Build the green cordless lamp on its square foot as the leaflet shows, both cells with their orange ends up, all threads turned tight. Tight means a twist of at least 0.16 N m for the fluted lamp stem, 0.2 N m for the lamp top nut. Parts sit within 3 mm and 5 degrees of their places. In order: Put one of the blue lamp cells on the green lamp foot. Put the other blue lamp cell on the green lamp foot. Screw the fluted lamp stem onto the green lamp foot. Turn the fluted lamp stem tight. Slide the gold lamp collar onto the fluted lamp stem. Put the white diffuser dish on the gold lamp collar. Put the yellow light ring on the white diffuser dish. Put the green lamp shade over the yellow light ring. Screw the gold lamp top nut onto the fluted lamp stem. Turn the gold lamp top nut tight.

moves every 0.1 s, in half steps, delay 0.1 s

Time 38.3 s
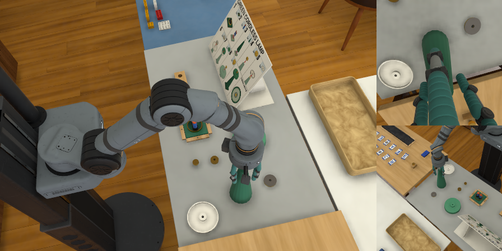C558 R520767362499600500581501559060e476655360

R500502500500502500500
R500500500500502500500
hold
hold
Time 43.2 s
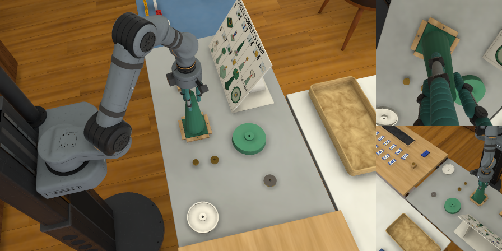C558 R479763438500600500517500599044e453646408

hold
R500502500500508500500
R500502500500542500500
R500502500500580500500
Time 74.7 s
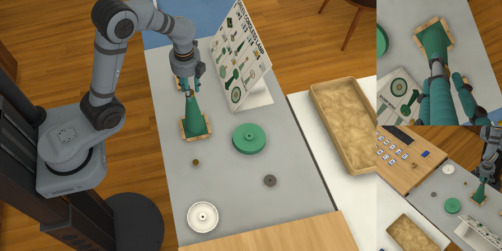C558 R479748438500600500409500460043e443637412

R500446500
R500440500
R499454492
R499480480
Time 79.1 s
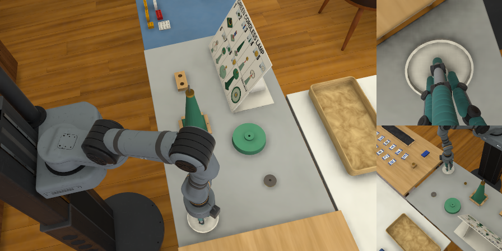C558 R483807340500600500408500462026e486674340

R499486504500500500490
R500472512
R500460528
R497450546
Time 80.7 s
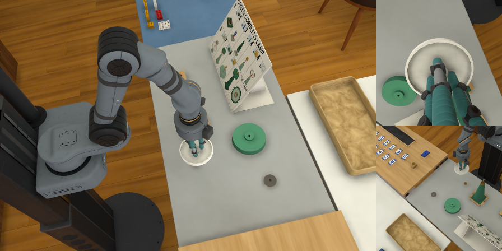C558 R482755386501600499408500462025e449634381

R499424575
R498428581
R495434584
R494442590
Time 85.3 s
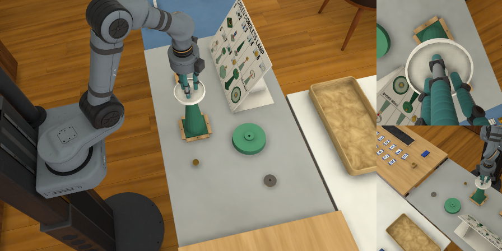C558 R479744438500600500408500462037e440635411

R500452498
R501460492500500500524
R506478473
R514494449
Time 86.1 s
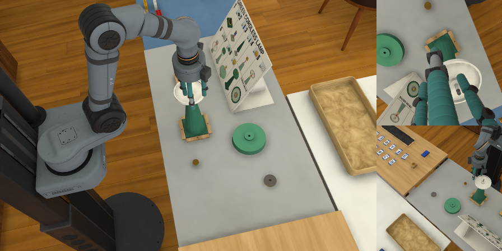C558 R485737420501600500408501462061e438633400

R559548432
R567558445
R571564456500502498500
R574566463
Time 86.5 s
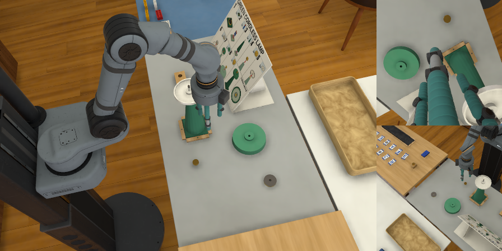C558 R497748406500600500407500462061e451637394

R574568467
R574568469
R574568469498502498500
R574566465
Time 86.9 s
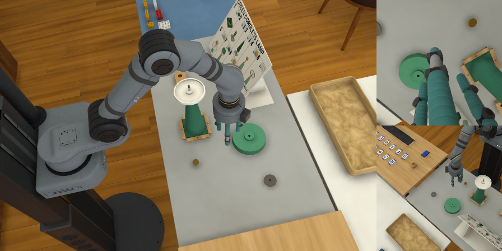C558 R513763399499600500407499463061e469647392

R572566462501502496500
R571566456
R570566454
R568564452
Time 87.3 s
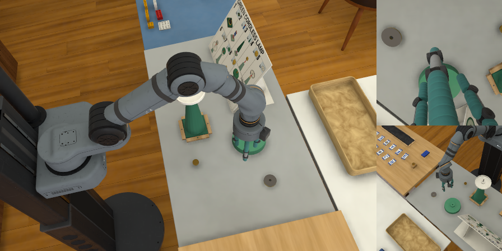C558 R528778389500600500406499465061e483663387

R566562449
R564560449501502496500
R560554452
R551548459
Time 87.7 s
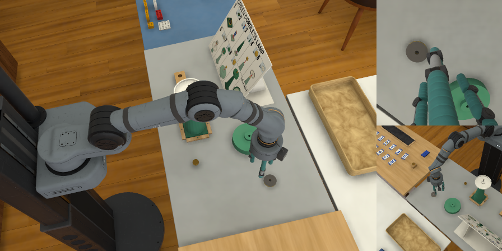C558 R541791378500600500406500465061e492681378

R536538473
R523528483
R513514494
hold
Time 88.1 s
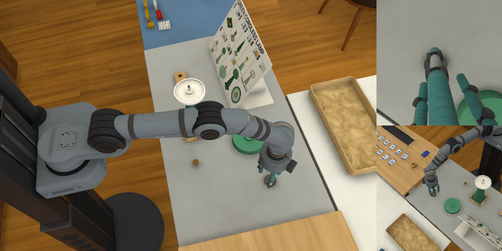C558 R548799372500600500406500465061e496696373

hold
hold
hold
R502516500
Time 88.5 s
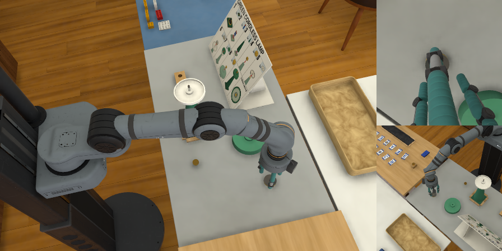C558 R548799372501600500406501465061e496697373

R504530503
R504536503
R504532501500500498500
R502526498
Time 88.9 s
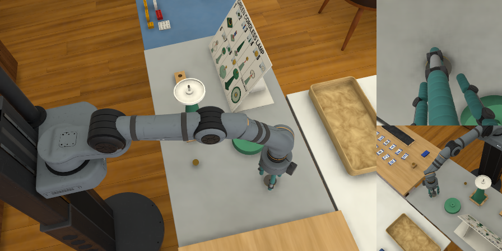C558 R549805372501600500406501465061e496703373

R502518498500498498477
R502510500
R502504500500502500500
hold
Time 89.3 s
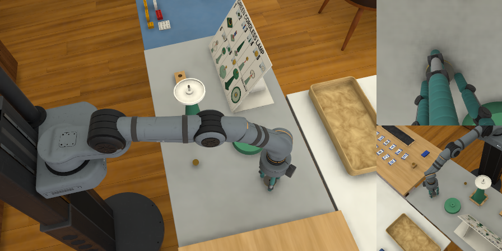C558 R549808372502600500406502465049e496707373

hold
R495478503
R491454509
R474436524500500500490
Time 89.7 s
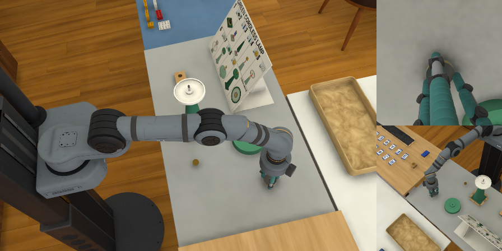C558 R549805373502600500406502466044e496705373

R454428540
R444422550
R441422554
R441424556
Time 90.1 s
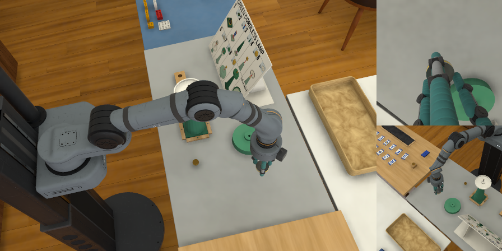C558 R540789381503600500406503466044e492681379

R441422556
R443422554
R446420552
R448418553
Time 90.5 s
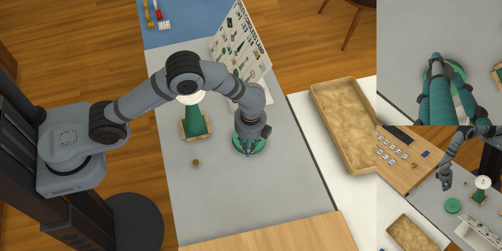C558 R527772393503600500406503466044e483662387

R450416553
R450418553
R447418555
R447420557
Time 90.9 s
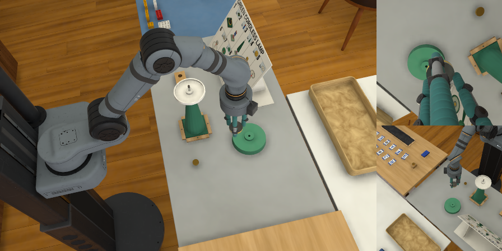C558 R517755405503600500406503466044e469648393

R445422556
R441426558
R438430559
R432440563e441476515
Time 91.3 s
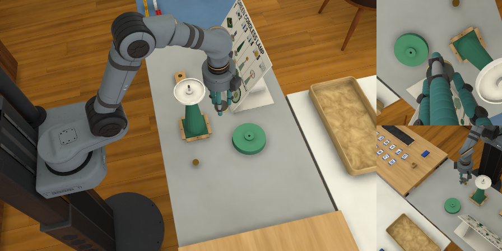C558 R504738417503600500406503466044e455639398

R425454566
R421472565
R422486563
R433500553
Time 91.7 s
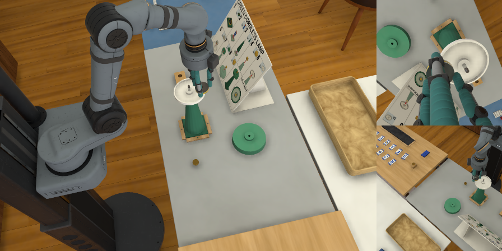C558 R488730431502600500406502466044e441634402

R448512539
R468520522
R486522510
R497514504
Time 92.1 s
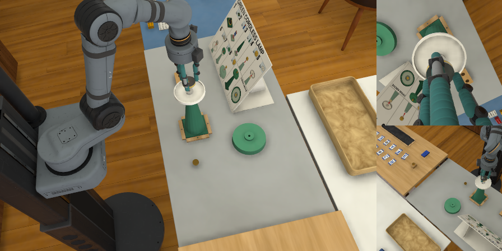C558 R479732438502600500406502466044e435633406

R500504500
hold
hold
R500500500
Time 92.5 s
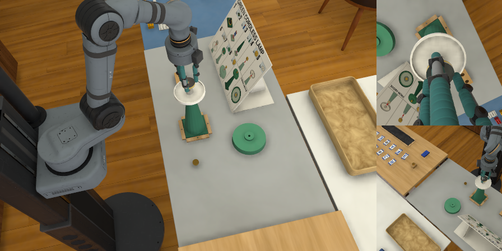C558 R479734438502600500406502466044e435633407

R500502500
R500504500
R500506500
R500508500
R500510500
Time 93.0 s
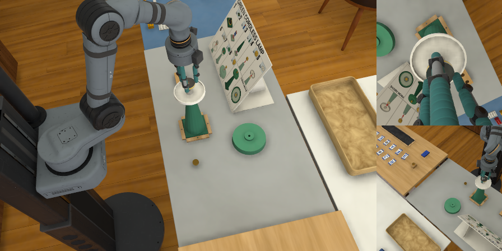C558 R479734438502600500406502466044e435633407

R500510500
R500510500
R500510500
R500510500
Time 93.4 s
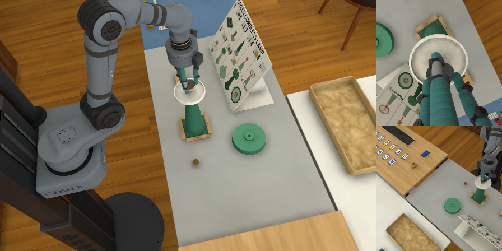C558 R479737438502600500406502466044e436634408

R500510500
hold
hold
hold
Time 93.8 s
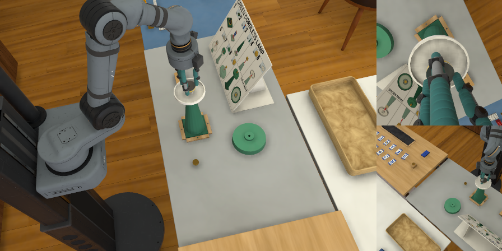C558 R479739438502600500406502466044e437634408

R500510500
R500520500
R500520500
R500514500
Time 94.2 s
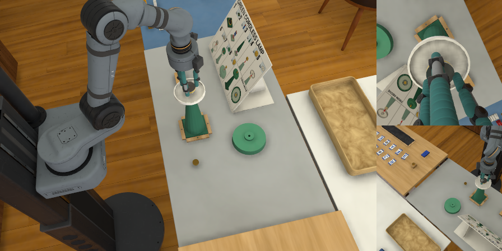C558 R479741438502600500406502466044e438634409

hold
R500502500
hold
hold
R500500500500500500514
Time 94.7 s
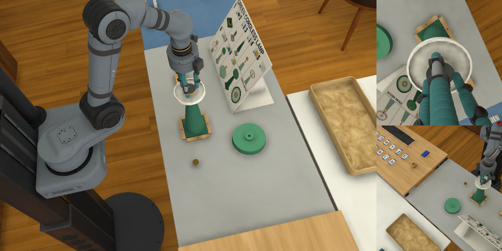C558 R479742438502600500406502466044e438635410

hold
hold
hold
R500498500
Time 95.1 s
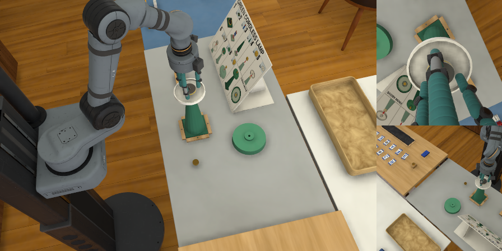C558 R479742438502600500406502466058e438635410

R500480500
R502460500
R508460501
R516472502500500500495
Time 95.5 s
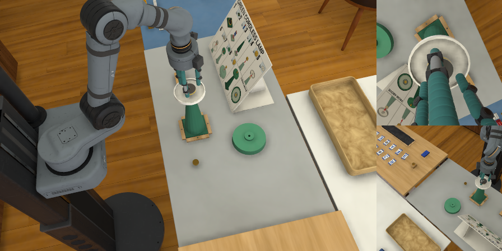C558 R479738438502600500406502466058e437634408

R542490504
R568504506
R586518505500502502500
R595528502
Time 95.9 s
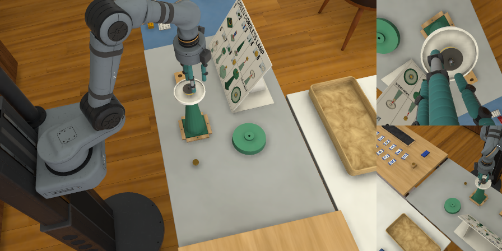C558 R487735439502600500406502466053e442636409

R592544494500502500500
R583560484
R569574474
R556582466502502498500
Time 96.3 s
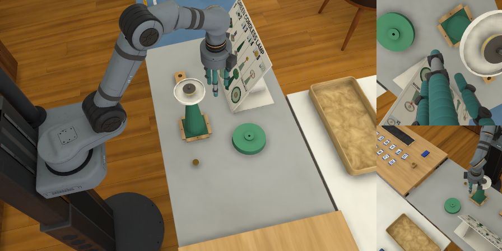C558 R506744438500600499406499467053e459646412

R548586463
R548586461501502496500
R548586463501502496500
R550586463500502498500
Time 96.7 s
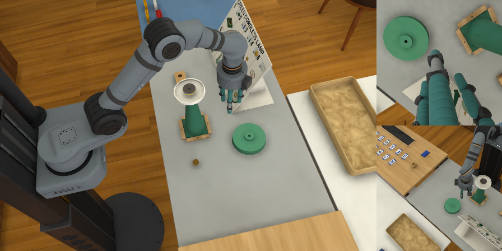C558 R517762430500600499405499468053e472657411

R552584465
R552582465502502498500
R547576471
R540566476500502498500
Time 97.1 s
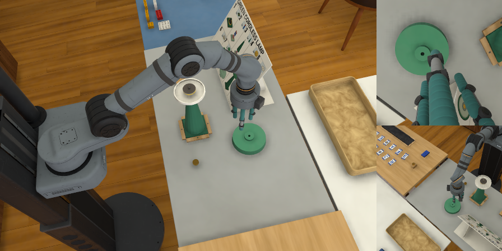C558 R528780422499600499405499469053e483672407

R526552486
R515538494
R507520497
hold
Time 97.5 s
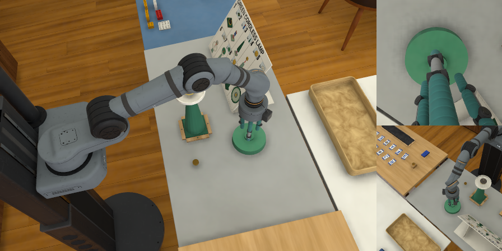C558 R534792418499600499405499470053e488684405

hold
hold
R501514504
R501530506
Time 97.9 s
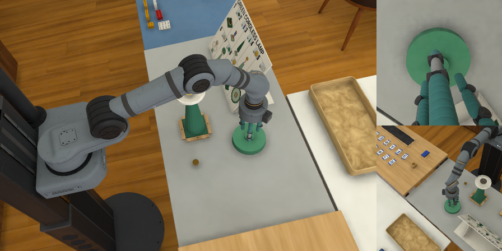C558 R534793418500600500405500470053e488685405

R501536506
R499532504
R500524502500498498500
R500516500500498498475
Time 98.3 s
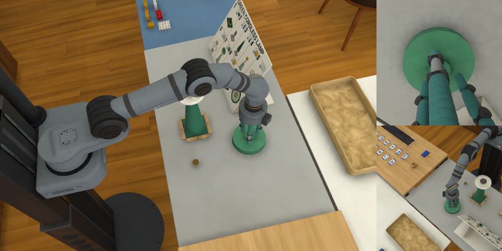C558 R534799419500600499405499470053e489690406

R500510500
hold
hold
hold
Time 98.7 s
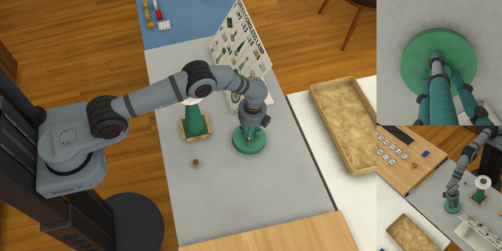C558 R534802419500600500405500469041e489692406

R500500500500502500500
hold
hold
hold
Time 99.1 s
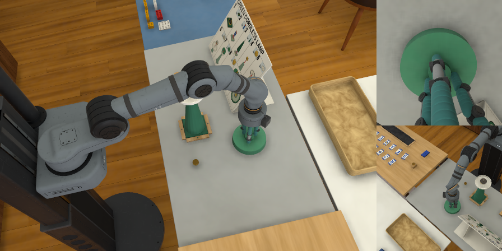C558 R534802419500600500405500470036e489692406

R498476500
R492448501
R482420501
R471404502500500500490
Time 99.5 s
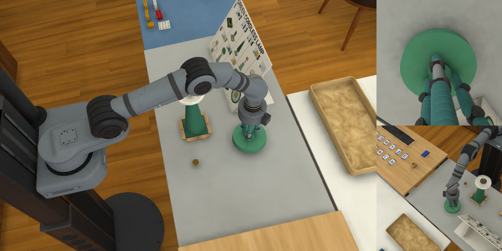C558 R534797419501600500405501470036e488687406

R465394503
R463392505
R463392505499500504500
R463392505
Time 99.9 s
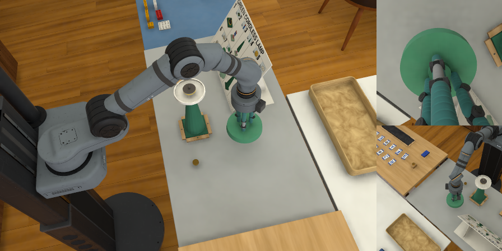C558 R527775420502600500405502470036e481666406

R463392506
R465392507
R462392510
R458394512
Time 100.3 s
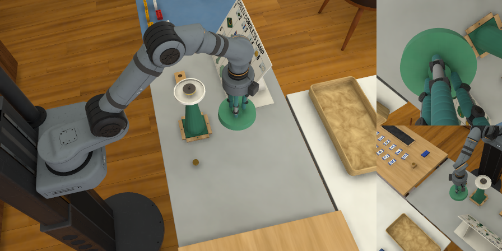C558 R520752421501600500405501470036e469651404

R447400518
R436410523
R420430532
R409452541
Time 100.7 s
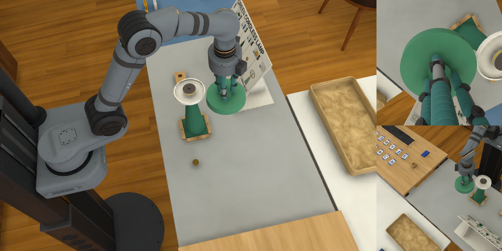C558 R509731424501600500405501470036e455641403

R402474546
R402490546
R413502539
R433510530
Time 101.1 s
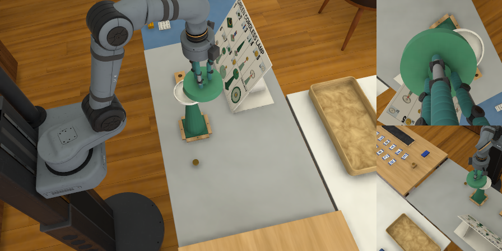C558 R489724434501600500405501470036e439634405

R459522520
R480532511
R493536503
R498532500
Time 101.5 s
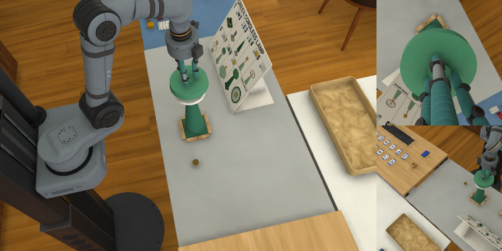C558 R479728438500600500405500470036e434633407

R498518500
R498504500
hold
hold
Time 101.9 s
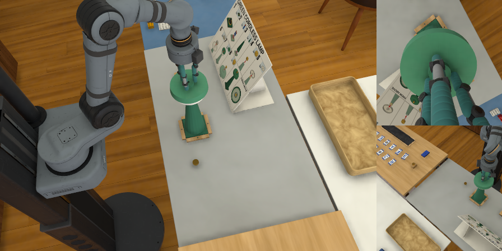C558 R479733439500600500405500470036e435633408

R502500500
hold
R500502500
R500506500
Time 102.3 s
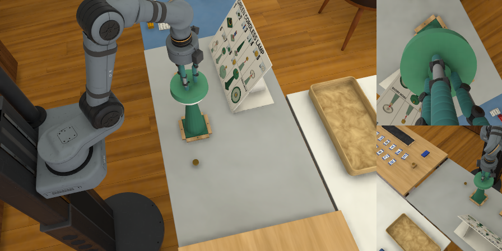C558 R479733439500600500405500470036e435633408

R500508500
R500508500
R500510500
R500510500
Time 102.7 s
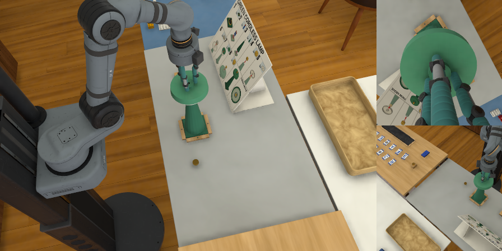C558 R479735438500600500405500470036e436634408

R500510500
R500510500
R500508500
R500504500
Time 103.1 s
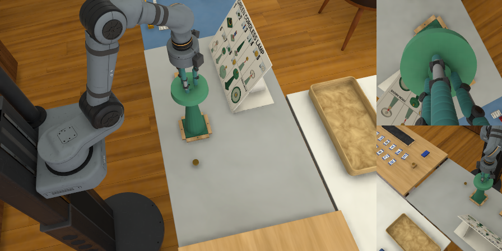C558 R479737438500600500405500470036e437634409

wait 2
R500502500
R498498500
hold
R500502498
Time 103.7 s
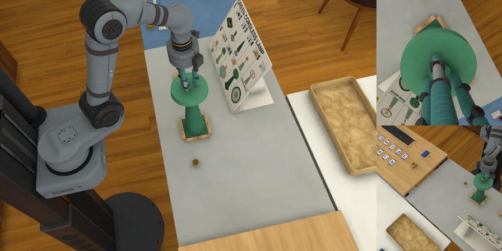C558 R479737438500600500405500470036e437634409

R500504498
R500504500
R500500500
hold
